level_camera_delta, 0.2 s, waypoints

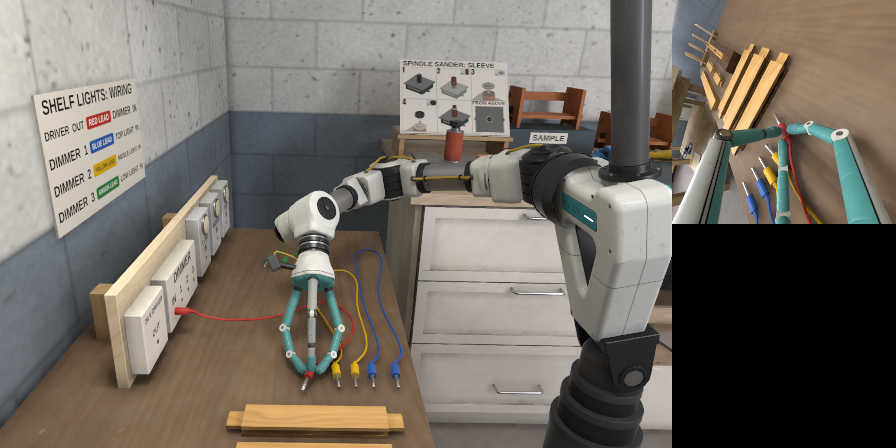R -27 508 681, 2 67 -74, -2 74 67, 11, tips 0 -10 198, 12 5 199, -12 5 199. Base. Camera 529, 1 35 94, 100 -3 0

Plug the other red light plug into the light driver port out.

R500478500500500500489t500500500i494499498m505499498 B500500500
